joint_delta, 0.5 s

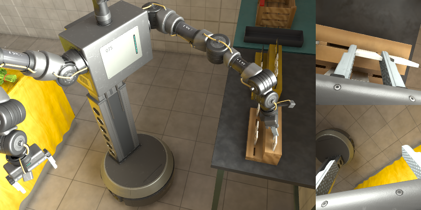R joints 0 138 -24 119 -45 31 121, 319 -567 346, 0 0 -100, 0 -100 0, 110. L joints 86 5 -105 22 -64 -3 137, 775 276 140, 35 18 -92, 45 -89 0, 41. Torso joints 835. Base. Camera 965 -564 1154, -51 45 -74, 72 69 -8

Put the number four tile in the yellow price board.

R499500500502502497502500 L558585528701441448592490 T502 B500500500
